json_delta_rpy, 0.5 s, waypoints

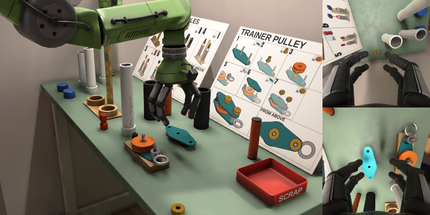R 453 2 87, 2 -7 -100, -91 -41 1, 61, tips 18 -39 146, 18 39 147, -18 39 146, -18 -39 146. L 287 593 193, 1 -4 -100, -98 -20 0, 36, tips 18 26 147, 18 -26 147, -18 -26 147, -18 26 147. Base. Camera 325 -807 455, 10 92 -39, 99 -11 0

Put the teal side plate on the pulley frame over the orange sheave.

{"right": {"position": {"x": 14.7, "y": 32.7, "z": -17.2}, "rotation": {"roll": 4.3, "pitch": 1.3, "yaw": 0.5}, "thumb": {"thumb_x": 0.0, "thumb_y": -0.1, "thumb_z": 0.0}, "index": {"index_x": 0.0, "index_y": 0.1, "index_z": 0.0}, "middle": {"middle_x": 0.0, "middle_y": 0.3, "middle_z": 0.0}, "ring": {"ring_x": 0.0, "ring_y": 0.3, "ring_z": 0.0}}, "left": {"position": {"x": -0.9, "y": -0.3, "z": 0.5}, "grip": 0.29, "thumb": {"thumb_x": 0.0, "thumb_y": -0.1, "thumb_z": 0.2}, "index": {"index_x": 0.0, "index_y": -0.3, "index_z": 0.1}, "middle": {"middle_x": 0.0, "middle_y": 0.1, "middle_z": 0.2}, "ring": {"ring_x": 0.0, "ring_y": 0.1, "ring_z": 0.0}}, "base": {"forward": -0.1, "left": -0.3, "turn_left": 0.0}}
